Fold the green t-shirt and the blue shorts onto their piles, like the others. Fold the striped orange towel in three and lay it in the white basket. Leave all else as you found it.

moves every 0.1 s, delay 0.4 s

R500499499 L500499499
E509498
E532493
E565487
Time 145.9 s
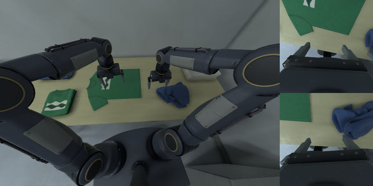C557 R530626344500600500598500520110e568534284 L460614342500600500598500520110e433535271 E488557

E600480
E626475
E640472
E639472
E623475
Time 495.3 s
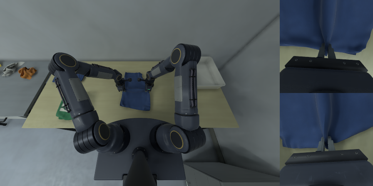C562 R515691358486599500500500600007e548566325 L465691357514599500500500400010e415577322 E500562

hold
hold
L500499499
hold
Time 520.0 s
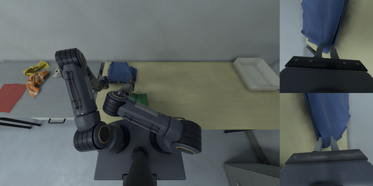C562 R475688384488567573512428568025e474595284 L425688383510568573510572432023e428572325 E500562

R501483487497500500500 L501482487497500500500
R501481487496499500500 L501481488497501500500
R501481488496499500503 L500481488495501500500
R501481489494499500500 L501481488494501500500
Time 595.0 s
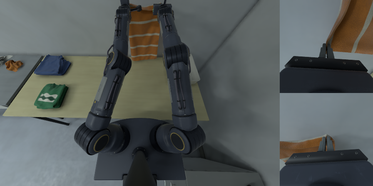C563 R537573462502514599600500498004e537568325 L481571462504510599510599489003e477577326 E500562

R499526475494500500500 L497527475495500500500
R499522469494501500500 L499524469495500500500
R499520468494501500500 L499522466495501500500
R499521468493500500500 L501523467495501500500
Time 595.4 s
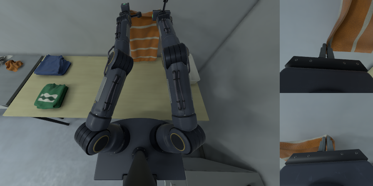C563 R537584459502517598600500498004e534565322 L480583460504513599510599486003e478570321 E500562

R500523470492500500500 L501523469495501500500
R500524471493500500500 L501525470495501500500
R500525472494501500500 L499525471495501500500
R499525471494501500500 L499525472496501500500
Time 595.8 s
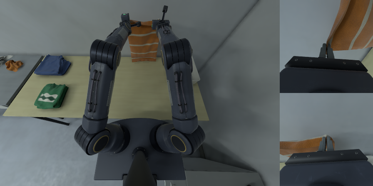C563 R536594447503526597600500497004e533555314 L480592448504520598510597479003e465555315 E500562

R499524472494500500500 L500524472497500500500e485495496
R500524472495500500500 L499525471497500500500e486495497
R500524472495500500500 L499525471497500500500e490496497
R500524472495500500500 L500524472497501500500e492497497
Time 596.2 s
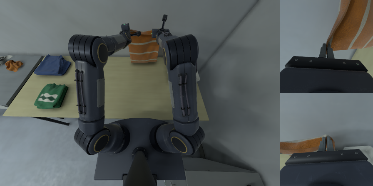C562 R536605436503535594600500497004e531550308 L480603436505527596509596473003e458550311 E500562

R500525471495500500500 L499525472496501500500e493498498
R499525471494501500500 L499524472496500500500e494499498
R499524472494501500500 L499525472496500500500
R500524471493500500500 L500525471495501500500
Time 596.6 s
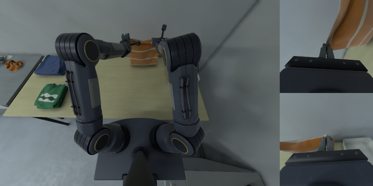C562 R536615424502542591600500498004e531547305 L480614424506530595509595469003e453548310 E500562

R500524471493500500500 L499525471495501501500
R500525471493500500500 L500525471495500501500
R500525471493500500500 L499525471495500500500
R500525471493500500500 L500525471495500500500
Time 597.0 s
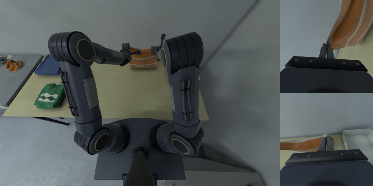C562 R536626413502549587600500497004e530545302 L479624413506536593509593464003e450547309 E500562

R499524471493500500500 L499525471495501500500
R499524471493500500500 L500525471495501500500
R499524471493501500500 L499525471495500500500
R500525471493501500500 L500525471495500500500
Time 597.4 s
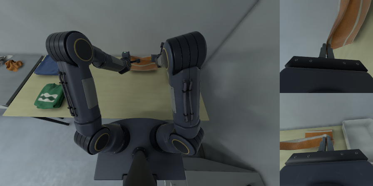C562 R535636401502558581600500498004e530544300 L479635401507542590509590457003e450547308 E500562

R500525472493500500500 L500524472495501500500e498506508
R500525471493500500500 L500524472495501500500e498507509
R499525471493500500500 L499525471495500500500e501508509
R499524472492500500500 L499525471495500500500e503509509
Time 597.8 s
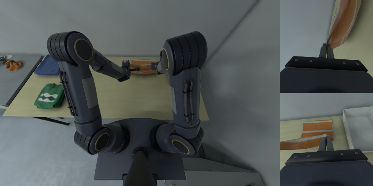C562 R535647389502566575600500497004e528544300 L479646389507549587508587451003e450548310 E500562

R500525471492500500500 L500525471495501501500e503510510
R500525471492500500500 L500525471495501501500
R500525471492500500500 L499525471494501500500
R500525471492500500500 L499525471494500500500
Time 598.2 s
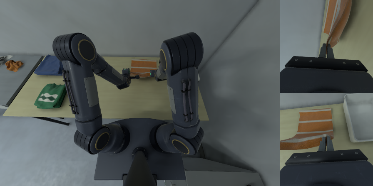C562 R535658377502573568600500497004e528545302 L478656377508555583508583445003e451552314 E500562

R500525471492500500500 L499525471495500500500
R499524471492500500500 L500525471495501500500
R500525470492500500500 L500525471494501500500
R499525470491500500500 L500525470494501500500
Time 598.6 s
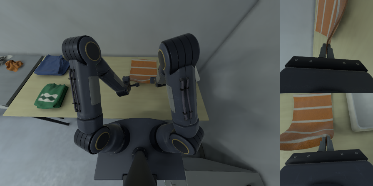C562 R534669365502581559600500498004e527548305 L478667365509561579507578438003e452557319 E500562

R500526471490500500500 L499526471494501500500e504523515
R499526472490500500500 L499526472493500500500e503525514
R499527471491501500500 L499527472493500500500e505527514
R500527472492501500500 L500527471494501500500e507529514
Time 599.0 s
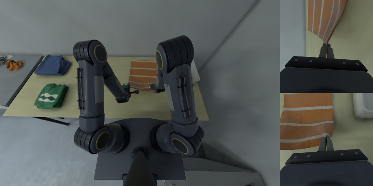C562 R534679353501587550600500498004e526552309 L478678354509567574506574433003e456565324 E500562

R500526474492500501500 L499526473494501501500e507529512
R500521478492500501500 L500522478494501501500
R500515484493500500500 L500516485495500500500
R500508491496500500500 L500508492497500500500
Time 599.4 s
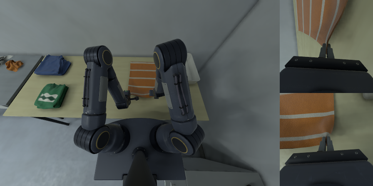C562 R534691342502593538600499497004e525560315 L478689342510573567506567426003e458576330 E500562

R500503497
R500500499 L500500499
hold
hold
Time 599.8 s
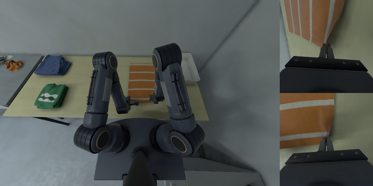C562 R534699334501596528600500497004e526565320 L477698334510578562505562421003e459583333 E500562

L500499499
hold
R500500500 L500499500
hold
L500499500
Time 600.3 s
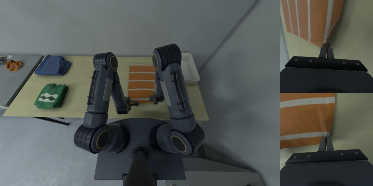C562 R533699334501596528600500497004e526565320 L477698334510578561504561421003e460583333 E500562

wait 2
R501500499 L500500498
R501502499 L500501498499500500500
R502503498 L500503497498500500500
R502504498 L499503497498500500500
R502504498 L499503497498500500500
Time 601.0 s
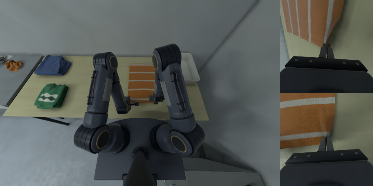C562 R533700334501596528600500497004e526565320 L477698334510578561504561421003e460583333 E500562

R501503498500500500515 L499502497498501500512
R503501498 L498500496498501500500
R505500498500500500522 L496499495497500500514
R505499499 L495499495496500500500
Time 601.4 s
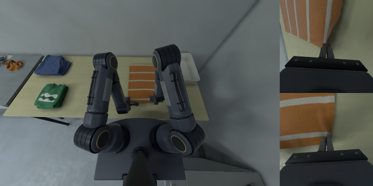C562 R534701334501596528600500497004e527567322 L477699334510580559504559420003e459583333 E500562

R504500500500500500504 L494499495496501500500
R503500500 L493499495496501500500
R503500499500500500504 L492499496497500500500
L493500496498500500500
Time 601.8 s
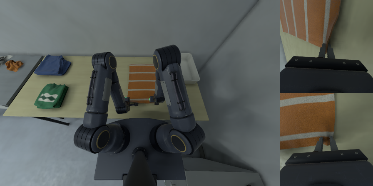C562 R535702333500596527600500498026e528568322 L476699332510582556504556417017e457582333 E500562

R502499499500500500503 L493500497498500500500
L493500497498500500500
R502500500501500500503 L493499496498500500500
L493500496498500500500
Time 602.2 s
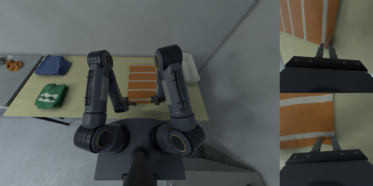C562 R537702333500596527600500498034e529568323 L473699331510585552503552415017e454580332 E500562

R501500499 L493500497498500500500
hold
hold
L500499499
